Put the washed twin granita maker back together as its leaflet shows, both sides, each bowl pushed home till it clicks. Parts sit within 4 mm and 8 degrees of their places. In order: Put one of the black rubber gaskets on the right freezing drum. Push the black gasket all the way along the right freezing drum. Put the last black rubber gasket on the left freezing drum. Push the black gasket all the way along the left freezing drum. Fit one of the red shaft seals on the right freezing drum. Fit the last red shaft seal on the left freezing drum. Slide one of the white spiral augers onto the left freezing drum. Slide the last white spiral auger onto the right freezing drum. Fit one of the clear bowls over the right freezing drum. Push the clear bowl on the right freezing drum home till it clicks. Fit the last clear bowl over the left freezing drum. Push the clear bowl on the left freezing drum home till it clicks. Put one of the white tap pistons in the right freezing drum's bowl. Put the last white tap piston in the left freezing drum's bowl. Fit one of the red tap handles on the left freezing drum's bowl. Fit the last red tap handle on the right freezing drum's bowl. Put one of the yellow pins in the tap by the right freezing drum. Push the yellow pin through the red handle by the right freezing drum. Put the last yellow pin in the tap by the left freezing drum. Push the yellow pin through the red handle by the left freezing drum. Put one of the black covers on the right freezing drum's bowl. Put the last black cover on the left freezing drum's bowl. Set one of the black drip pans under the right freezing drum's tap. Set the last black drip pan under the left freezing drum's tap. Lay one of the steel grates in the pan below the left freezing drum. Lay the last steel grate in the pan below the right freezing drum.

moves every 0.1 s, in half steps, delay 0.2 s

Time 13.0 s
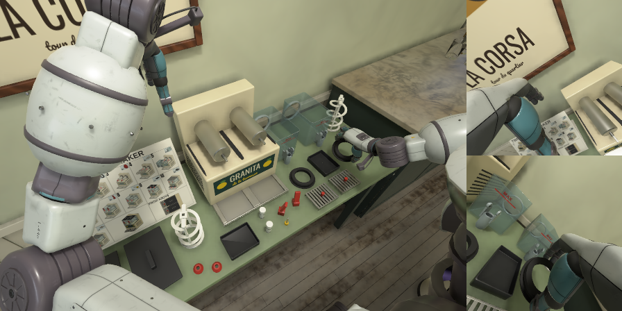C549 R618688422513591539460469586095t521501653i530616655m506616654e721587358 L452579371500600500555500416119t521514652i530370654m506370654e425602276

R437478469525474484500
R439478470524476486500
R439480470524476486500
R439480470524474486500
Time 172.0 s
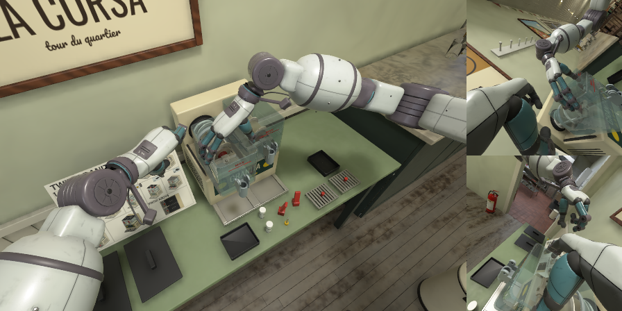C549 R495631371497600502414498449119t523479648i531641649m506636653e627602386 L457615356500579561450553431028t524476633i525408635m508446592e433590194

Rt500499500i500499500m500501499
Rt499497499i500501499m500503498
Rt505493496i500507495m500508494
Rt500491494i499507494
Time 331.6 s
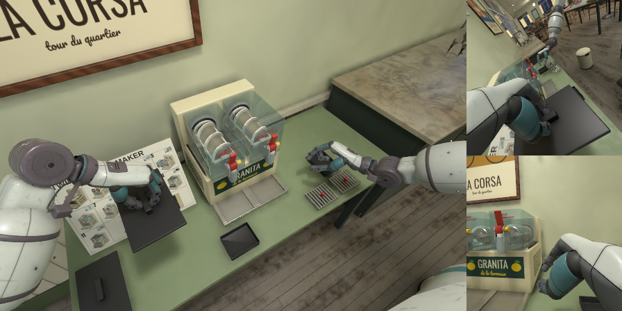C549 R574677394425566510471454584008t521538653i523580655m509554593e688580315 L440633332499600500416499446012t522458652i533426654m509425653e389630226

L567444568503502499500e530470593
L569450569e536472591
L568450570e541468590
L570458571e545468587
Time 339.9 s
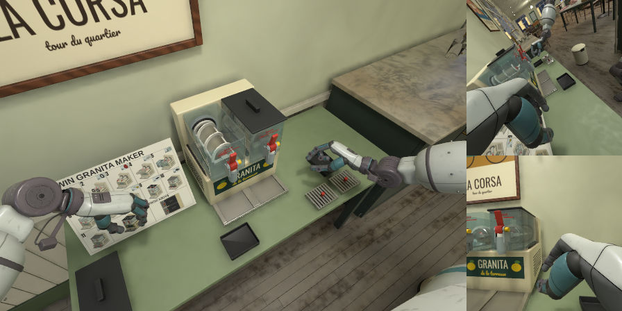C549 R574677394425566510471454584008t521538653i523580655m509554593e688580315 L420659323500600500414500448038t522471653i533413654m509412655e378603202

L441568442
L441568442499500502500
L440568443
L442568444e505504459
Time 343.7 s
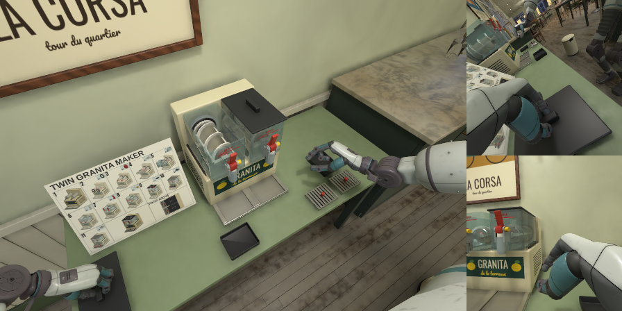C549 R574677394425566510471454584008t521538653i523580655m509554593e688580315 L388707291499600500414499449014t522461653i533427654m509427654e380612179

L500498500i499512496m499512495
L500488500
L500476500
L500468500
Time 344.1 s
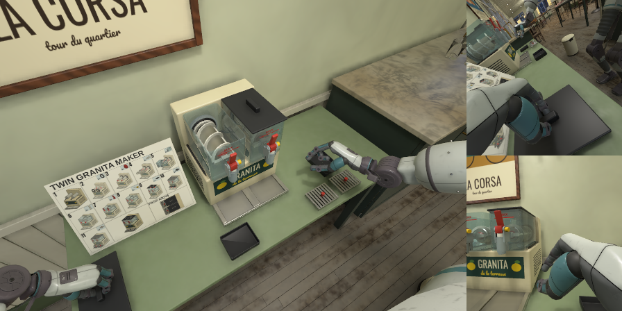C549 R574677394425566510471454584008t521538653i523580655m509554593e687580315 L388707291499600500414499449012t522460653i533427654m509427654e380612179

L500464500
L500464500
L500468500
L500482500
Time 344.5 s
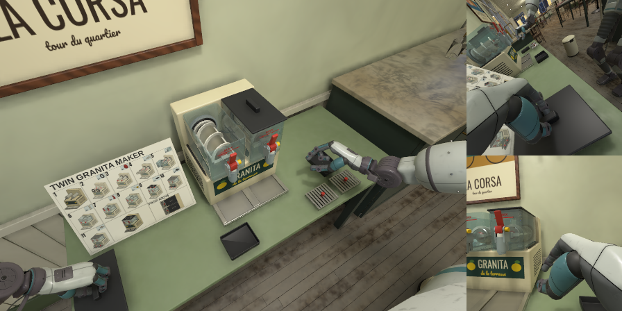C549 R574677394425566510471454584008t521538653i523580655m509554593e687580315 L388700291499600500414499448012t521460653i534428654m509427654e380610177

hold
hold
L513480514e497490510
L527460529
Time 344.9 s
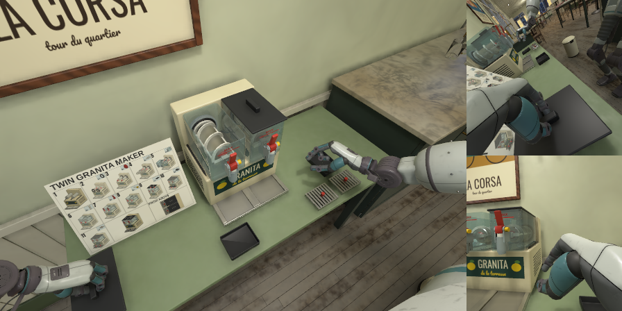C549 R574677394425566510471454584008t521538653i523580655m509554593e688580315 L388697291499600500414499449012t521460653i534428654m509427654e380609176

L540438543
L550428549
L552420554
L554420555e494484540
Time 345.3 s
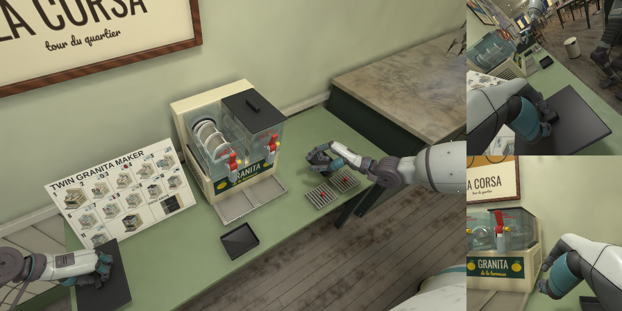C549 R574677394425566510471454584008t521538653i523580655m509554593e687580315 L394687298499600500414499448012t521460653i534428654m509427654e379607179

L554422555e494484543
L554420555e495484545
L554420555501502498500e497484551
L554420555e497484554
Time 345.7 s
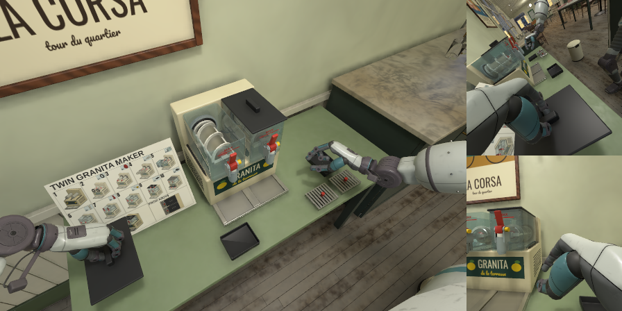C549 R574677394425566510471454584008t521538653i523580655m509554593e688580315 L406670310499600500414499448012t521460653i534428654m509427654e378604188

L554420555e499482559
L554422555e501484560
L553420557e502478561
L553422557e505476569
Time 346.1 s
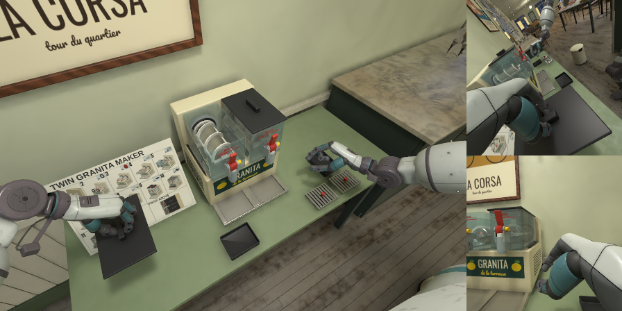C549 R574677394425566510471454584008t521538653i523580655m509554593e688580315 L417653322499600500414500449012t521460653i534428654m509427654e377601200

L556424559e507476568
L560430561e511474575
L562434565503500499500
L564442566
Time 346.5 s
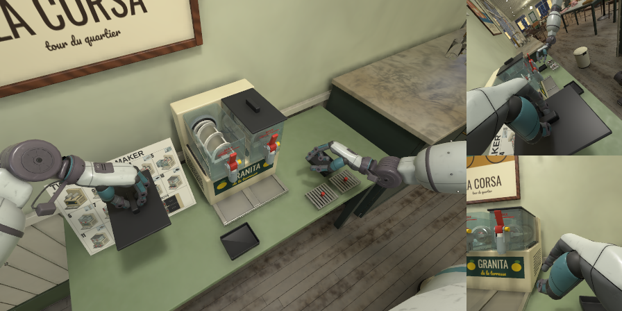C549 R574677394425566510471454584008t521538653i523580655m509554593e688580315 L429637334499600500414500449012t521460653i534428654m509427654e378596214

L566444570
L570452571e529472587
L571460574e533472588
L572464575e538476588
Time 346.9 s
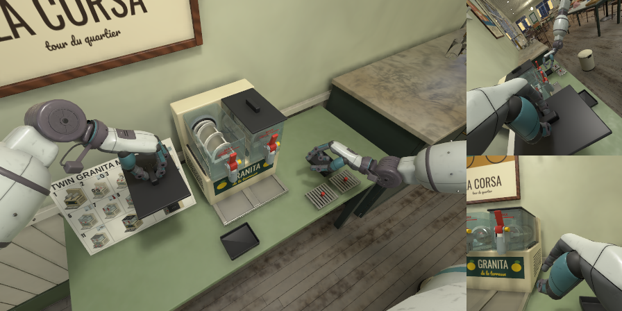C549 R574677394425566510471454584008t521538653i523580655m509554593e687580315 L441626347500600501414500449012t521460653i534428654m509427654e382591232

L574470576e542480585
L574472576e548480587
L573474578e554480588
L575474579e558480585
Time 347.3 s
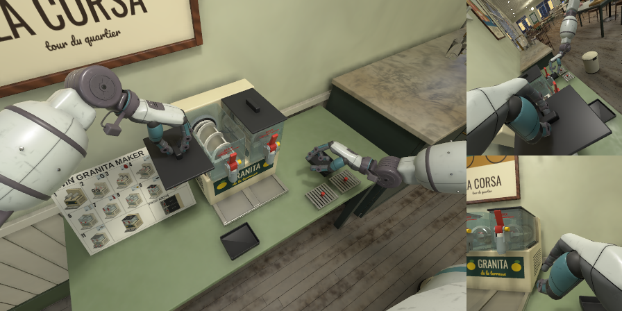C549 R574677394425566510471454584008t521538653i523580655m509554593e687580315 L457618364500600501414500449012t521460653i534428654m509427654e391586252

L576476577e561480583
L573476578e564480575
L562488578e565488571
L546504574e559498558
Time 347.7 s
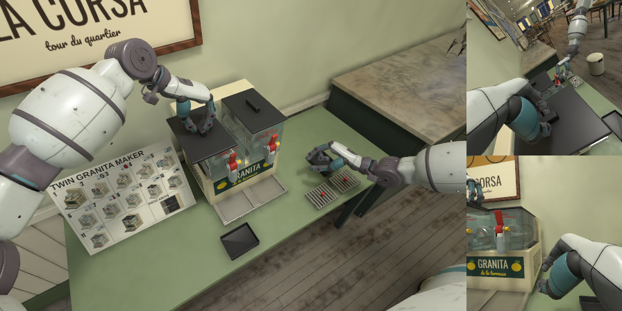C549 R574677394425566510471454584008t521538653i523580655m509554593e687580315 L474612383500600500414500449012t521460653i534428654m509427654e403582270

L519524556503500499500e541510541
L496532536
L487524515
hold
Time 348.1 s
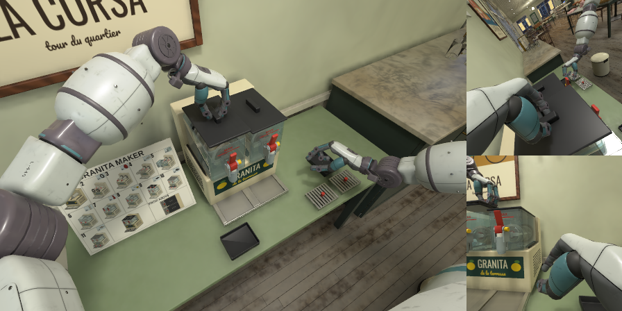C549 R574677395425566510471454584008t521538653i523580655m509554593e688580315 L482614397500600501414500449012t521460653i534428654m509427654e416581284

L498498499
L501500498502500501500
L500502500
L497506501502500501500
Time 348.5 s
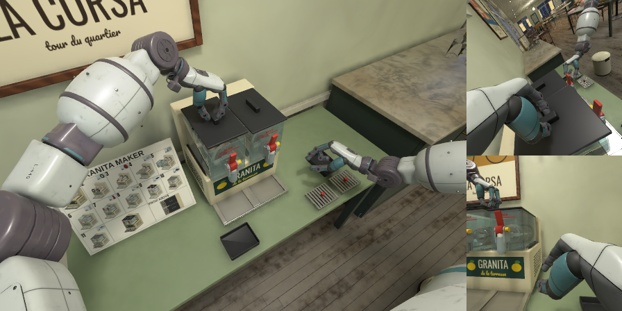C549 R574677394425566510471454584008t521538653i523580655m509554593e687580315 L481616398500600502414501449012t521460653i534428654m509427654e416583284

L497510501
L500512500502500501500
L500510500
L500508500
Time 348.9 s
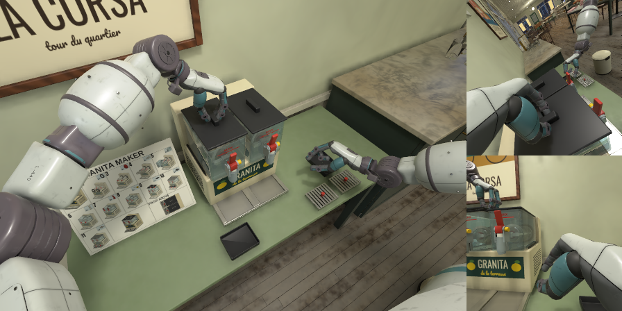C549 R574677394425566510471454584008t521538653i523580655m509554593e688580315 L481618398500600503414501449012t521460653i534428654m509427654e416583284

L500510500
L500510500
L501510498
L503508499
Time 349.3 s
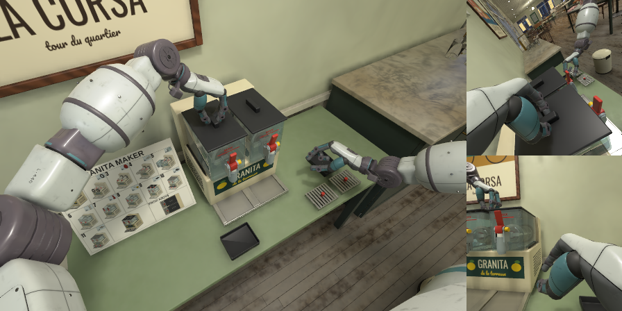C549 R574677394425566510471454584008t521538653i523580655m509554593e688580315 L481620398499600503414501449012t521460653i534428654m509428654e416585284

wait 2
L502504501t501487496i499506498m500506497
Lt501500500i500501500m500501500
Lt500501500i500499500m500499500
hold
Lt500500499i500499500m500499500
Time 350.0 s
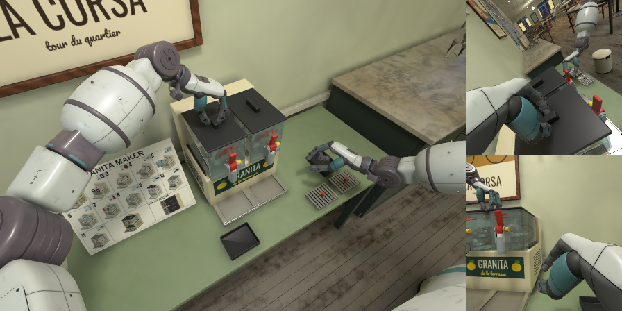C549 R574677394425566510471454584008t521538653i523580655m509554593e688580315 L481621398499600503414501449013t521462653i534428654m509427654e416585284

Li500498500m500498500
Lt500504500i500494500m500495500
Lt500509501i500490500m500490500
Lt500512501i500490500m500490500
Lt501512501m500493500
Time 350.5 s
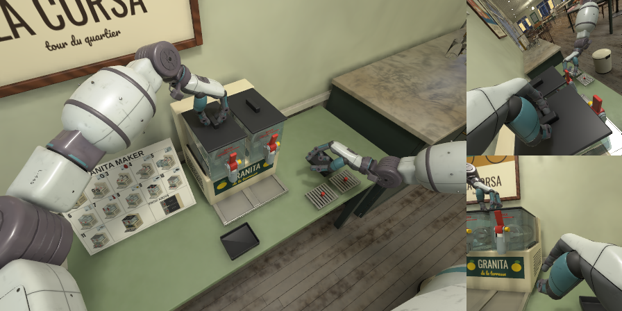C549 R574677394425566510471454584008t521538653i523580655m509554593e688580315 L481621398499600503414501449019t521464652i534424654m509424655e416585284

hold
Lt501506500
hold
Lt500503501
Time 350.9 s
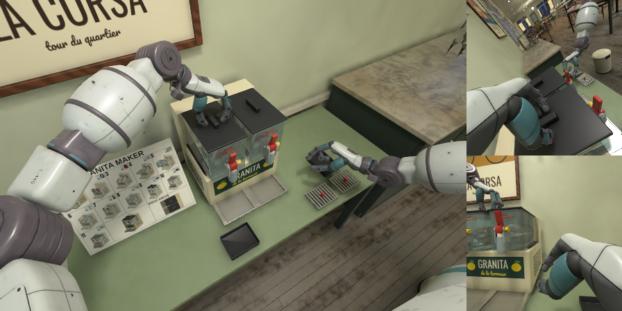C549 R574677394425566510471454584008t521538653i523580655m509554593e688580315 L481621398499600503414501449039t521474653i534415654m509414655e416585284

Lt500501501
Lt500500501
hold
L498494499t500499500
L498476499
L500456500t500497500e502470501
L501446498t500496500
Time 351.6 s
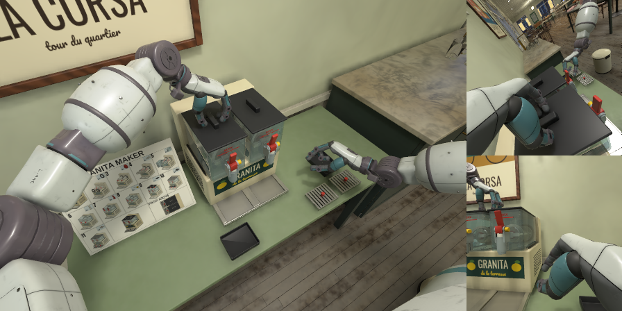C549 R574677394425566510471454584008t521538653i523580655m509554593e688580315 L481620398499600503414501449040t522475654i534414654m509414655e416585284

L503444495
L503448495
L502460497
hold
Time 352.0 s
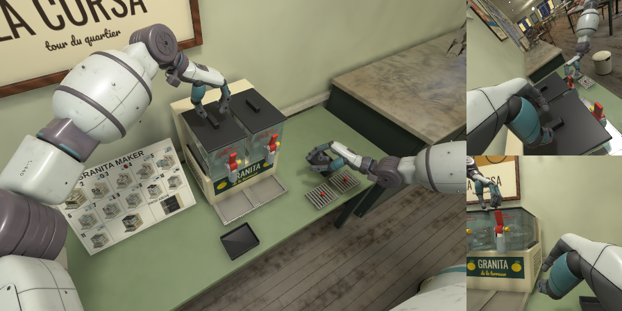C549 R574677394425566510471454584008t521538653i523580655m509554593e687580315 L481610397499600503414501449037t522471654i534414654m509414655e416579284

hold
hold
L500500500
B499498500
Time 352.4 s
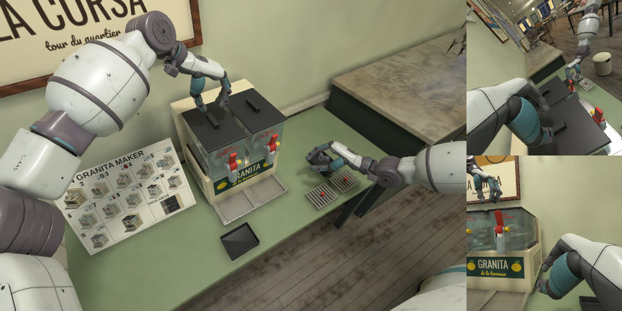C549 R574677394425566510471454584008t521538653i523580655m509554593e688580315 L481605397499600503414501449036t522471654i534414654m509414655e417577284

B496493500
B492485500
B487478499
L509498500499500502500 B483472499
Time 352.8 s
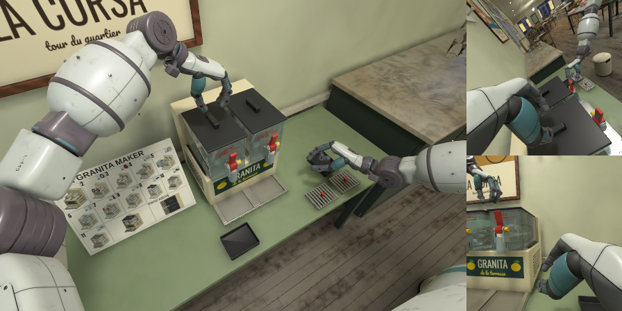C549 R575677394425566510471454584008t521538653i523580655m509554593e689580315 L483605397500600503414501449036t522471654i534414654m509414655e418577284

B481469499
B481467500
B481467500
B482469500
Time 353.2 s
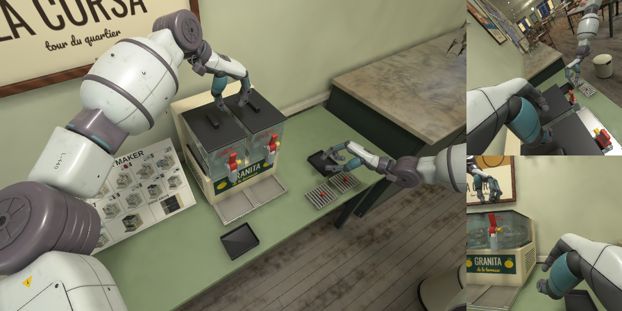C549 R591677394425566510471454584008t521538653i523580655m509554593e702580315 L498605397499600503414500449036t522471654i534414654m509414655e431577284

B484474499
B487479499
B492486500
B496494500
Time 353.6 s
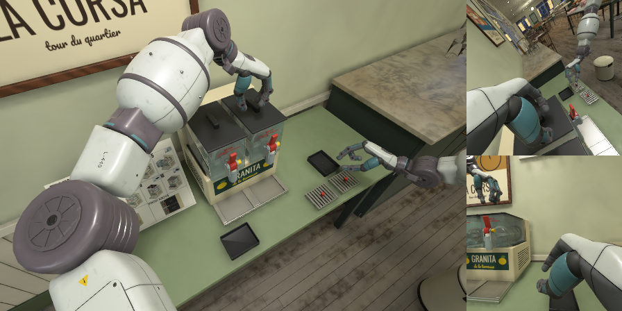C549 R604677394425566510471454584008t521538653i523580655m509554593e717580315 L512605397499600503414500449036t522471654i534414654m509414655e446577285

hold
hold
hold
hold
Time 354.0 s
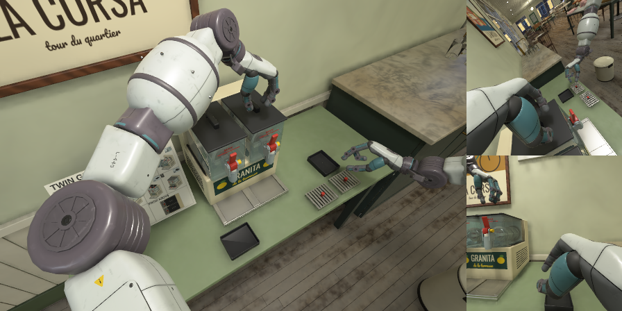C549 R608677394425566510471454584008t521538653i523580655m509554593e722580314 L516605397499600503414500449036t522471654i534414654m509414655e451577285

hold
hold
hold
hold
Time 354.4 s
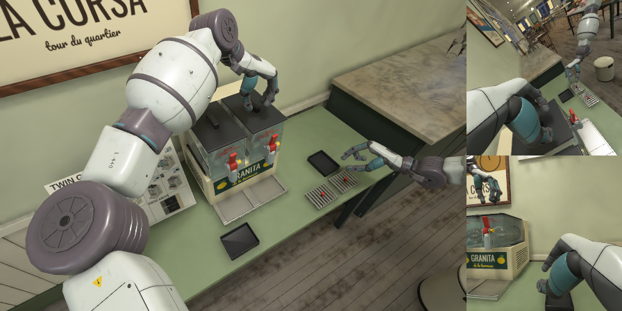C549 R609677394425566510471454584008t521538653i523580655m509554593e722580314 L516605397499600503414500449036t522471654i534414654m509414655e451577285

hold
R498502499
R492504498499498497500
R485506498497496494500
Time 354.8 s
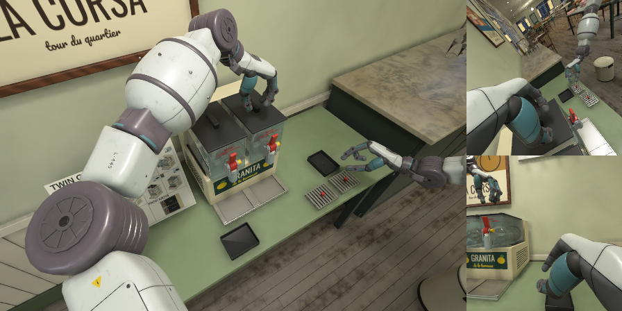C549 R608677394425566510471454584008t521538653i523580655m509554593e722580314 L516605397499600503414501449036t522471654i534414654m509414655e451577285

R479508497496494491500
R474512497497492489500
R471514495497490485500
R470514497498490483500
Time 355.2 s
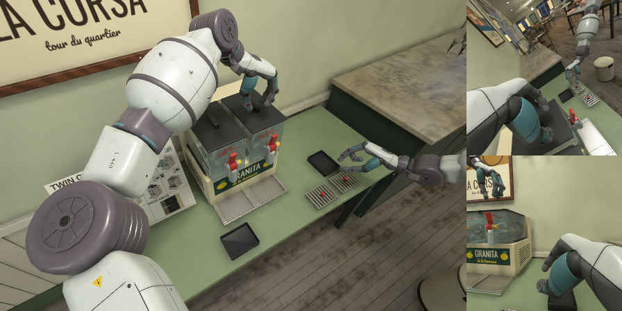C549 R605678393428569506466457584008t521538653i523580655m509554593e722582314 L516605397499600503414500449036t522471654i534414654m509414655e451577285

R467514497497490480500
R468514500497490477500
R471512502499492474500
R475510504500492472500
